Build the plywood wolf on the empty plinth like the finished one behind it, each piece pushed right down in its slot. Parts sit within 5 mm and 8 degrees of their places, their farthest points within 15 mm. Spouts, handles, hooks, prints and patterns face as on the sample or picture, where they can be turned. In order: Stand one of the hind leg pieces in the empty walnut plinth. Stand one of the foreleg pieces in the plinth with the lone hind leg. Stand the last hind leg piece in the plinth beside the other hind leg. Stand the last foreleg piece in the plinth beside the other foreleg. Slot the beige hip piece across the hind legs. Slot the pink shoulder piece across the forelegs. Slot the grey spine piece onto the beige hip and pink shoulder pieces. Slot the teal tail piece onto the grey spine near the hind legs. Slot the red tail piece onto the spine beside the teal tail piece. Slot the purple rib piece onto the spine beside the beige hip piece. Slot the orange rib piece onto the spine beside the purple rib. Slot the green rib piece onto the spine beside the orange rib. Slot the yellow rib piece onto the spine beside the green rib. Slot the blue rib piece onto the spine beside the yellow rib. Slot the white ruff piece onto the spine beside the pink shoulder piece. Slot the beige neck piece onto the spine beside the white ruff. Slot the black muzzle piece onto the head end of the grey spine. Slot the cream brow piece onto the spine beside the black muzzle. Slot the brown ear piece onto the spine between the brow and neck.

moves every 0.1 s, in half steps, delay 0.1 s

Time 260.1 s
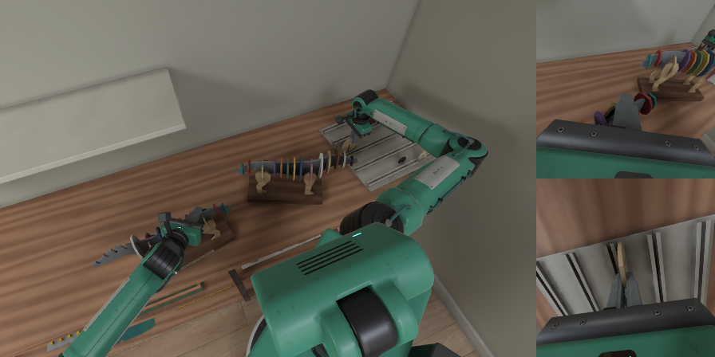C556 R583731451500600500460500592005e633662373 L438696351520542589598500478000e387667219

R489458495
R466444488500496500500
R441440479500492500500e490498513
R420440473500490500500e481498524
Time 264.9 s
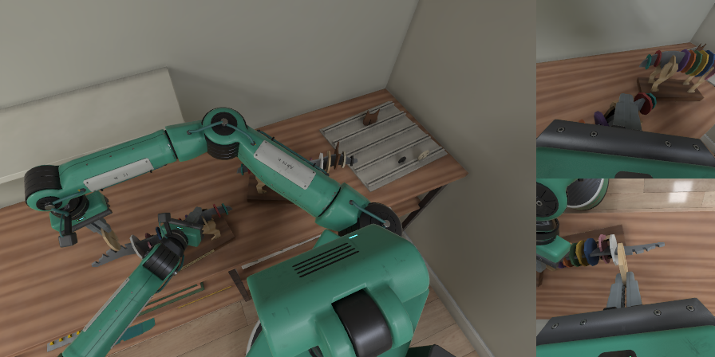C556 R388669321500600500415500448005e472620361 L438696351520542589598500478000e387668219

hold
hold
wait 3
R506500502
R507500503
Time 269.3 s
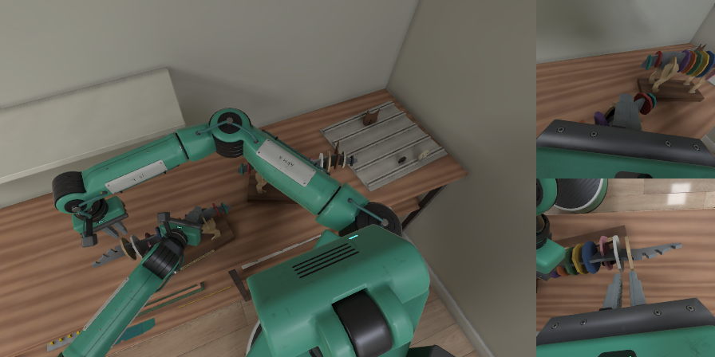C556 R392679325500600497413498451013e475626369 L438696351520541589598500478000e387668220

R582480572504518502500e572478572
R584480573502520501500e574480566
R587484572503520499500
R588486570503520499500
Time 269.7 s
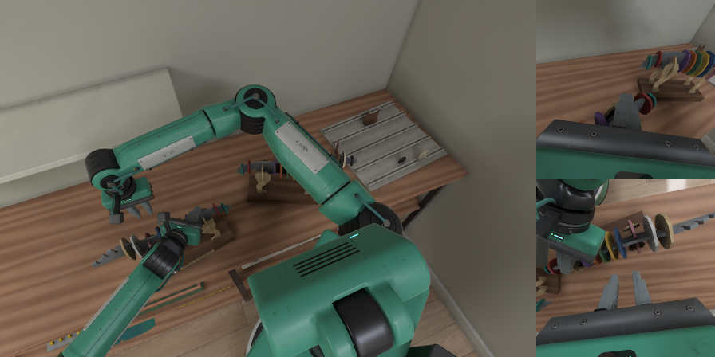C556 R408675340498600500407498463023e491621385 L438696351520541589598500478000e387668220

R588490568503520499500
R588494568503520499500
R592496565503520499500
R595500562503520499500e595502543
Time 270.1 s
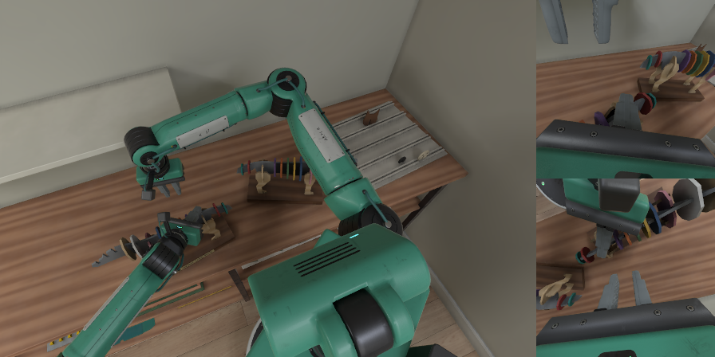C556 R427673355498600503403499478023e510620397 L438696351520541589598500478000e387668220

R596502560500520500500e597504537
R595504558500520500500e599514533
R596508556501518498500e598516526
R595510553501518498500
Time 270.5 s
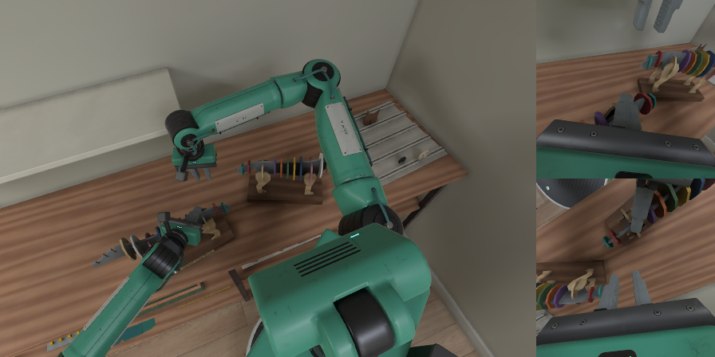C556 R448674368498600504400498493023e533621406 L438696351520541589598500478000e387668220

R597512552501520498500
R598516550499520497500
R597516548498518499500
R598514546500518500500
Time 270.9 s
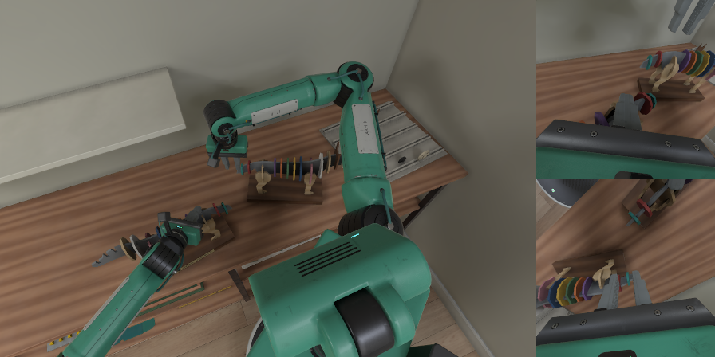C556 R469677380499600504400499507023e557627410 L438696351520541589598500478000e387668220

R598514546501518498500e606532491
R596516545501518498500
R599518544500518500500
R599518544498516499500
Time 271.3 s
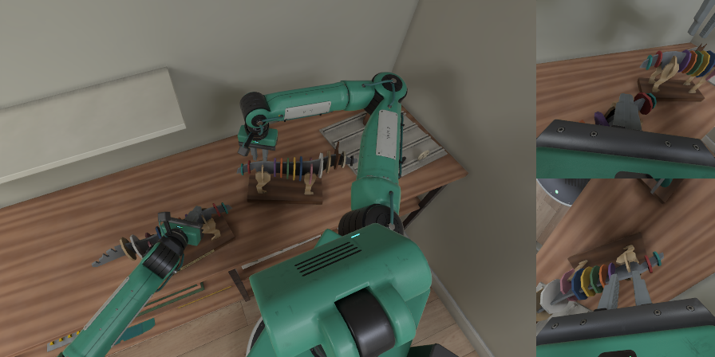C556 R490681391500600504402499521023e581636408 L438696352520541589598500478000e387668220

R599518544498516499500
R598516541501518498500
R599518542501518498500
R600518540500516500500
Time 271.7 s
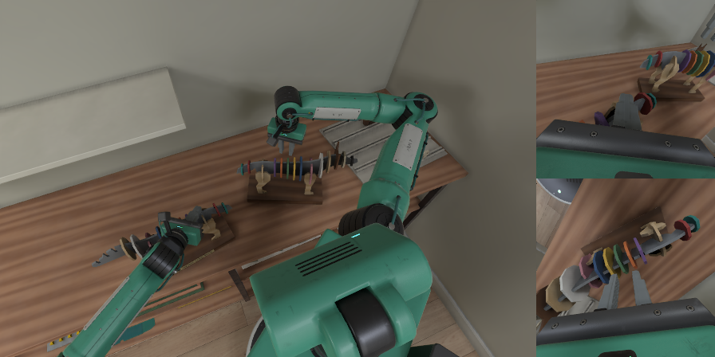C556 R512685401500600503406499534023e603647400 L438696352520542589598500478000e387668220

R600518540500516500500
R598518540500518500500e566548441
R599520538498518499500e557548442
R597522537498516499500e555532441
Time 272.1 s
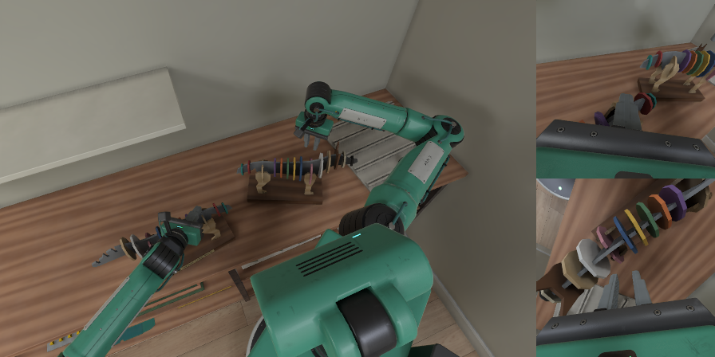C556 R536690412499600502412499547023e625661383 L438696352520542589598500478000e387667220

R600524536501516498500e560506434
R601524534500518500500e559482432
R602526530500518500500e552480433
R600526530501518498500
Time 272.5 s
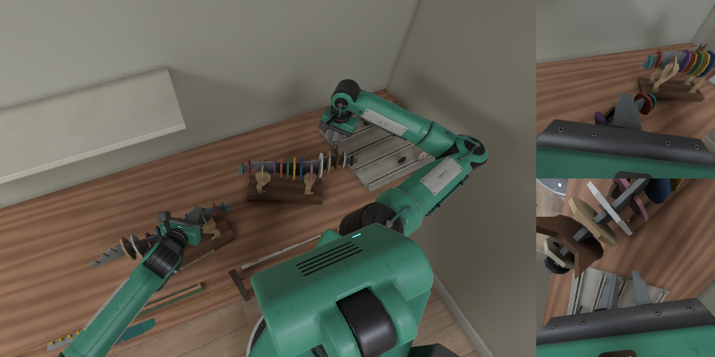C556 R556695419500600501418499557023e634661372 L438696352520542589598500478000e387667220

R601528528501520498500
R600532525500520500500e529510447
R601536523500518500500e526514448
R600536521500518500500e522510453
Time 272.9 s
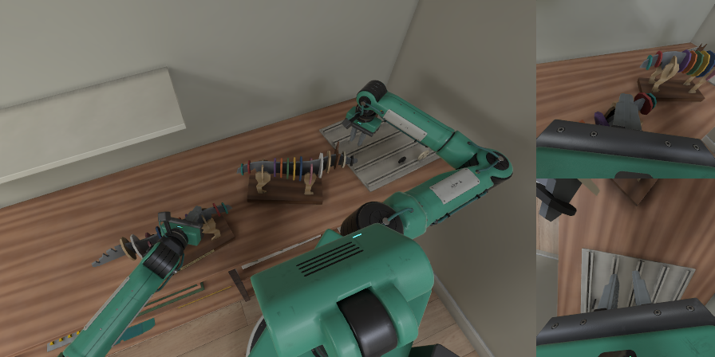C556 R578702425500600500427500568023e643661359 L438696352520541589598500478000e387667220

R601538519500520500500e518508458
R601540517501522498500e514510462
R600540514503522499500e514508462
R599542512502520501500e511506468
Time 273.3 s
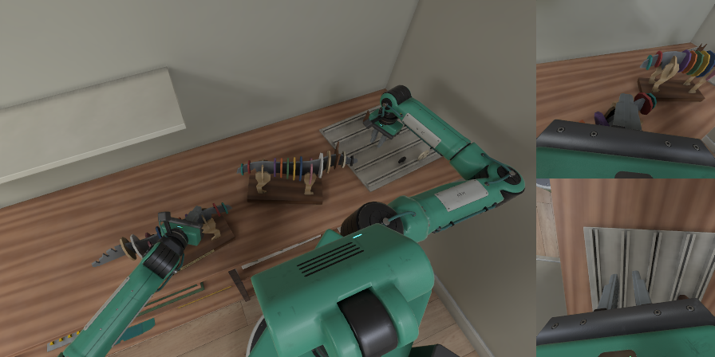C556 R600711430500600500438500578023e647663349 L438696352520542589598500478000e387667220

R597544511500520500500e507508479
R597544513501520498500e503514482
R597546511501520498500e502516486
R591544510500520500500
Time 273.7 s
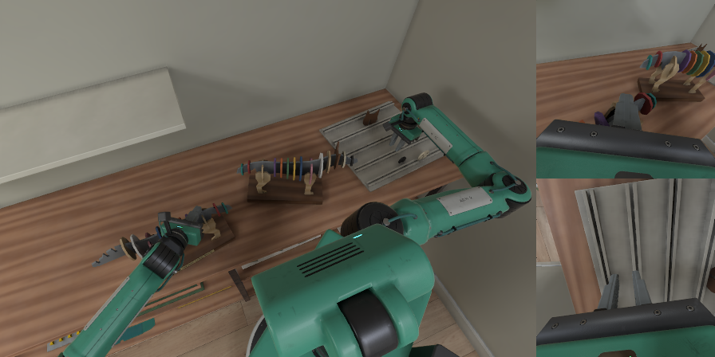C556 R622721433499600500451499587023e649665343 L438696352520542589598500478000e387667220

R573538507500516500500
R552530505501512498500
R529526504
R509522499e497514503
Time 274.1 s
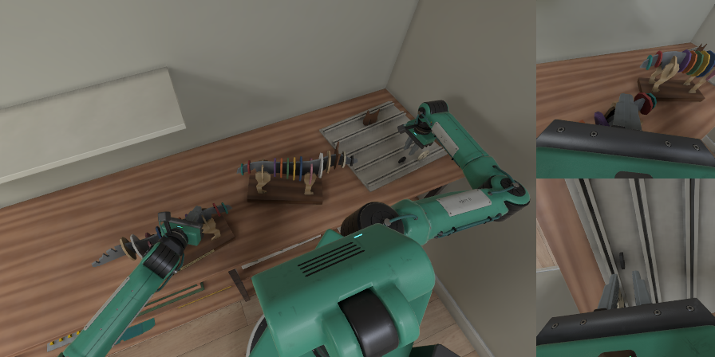C556 R638730435499600500462500593023e649667343 L438696352520542589598500478000e387667220

R501512498e497512501
hold
hold
hold
